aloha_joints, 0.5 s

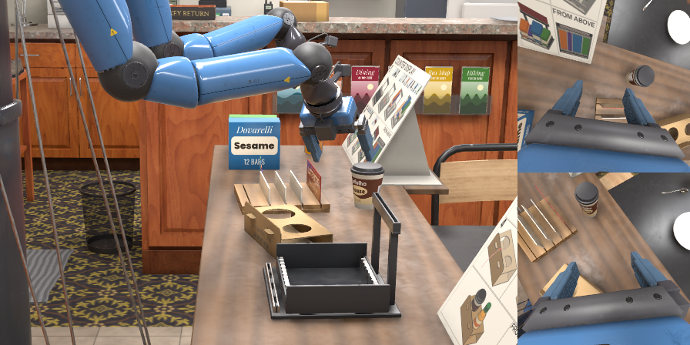R joints -29 18 79 21 -68 129, 544 126 173, 25 53 -81, 96 -26 13, 94. L joints 44 10 94 23 -84 150, 491 497 189, 50 -5 -86, 18 -97 16, 73. Torso joints 845. Base. Camera 600 -1481 543, -13 96 -25, 99 14 1
[0.774, 0.178, 1.646, 0.397, -1.471, 2.617, 0.78, -0.504, 0.309, 1.379, 0.374, -1.184, 2.249, 1.00, 0.845, 0.000, 0.000, 0.000]

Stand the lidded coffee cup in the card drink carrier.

[0.914, 0.352, 1.472, 0.315, -1.405, 2.524, 0.78, -0.499, 0.516, 1.189, 0.246, -1.231, 2.624, 1.00, 0.845, 0.000, 0.000, 0.000]
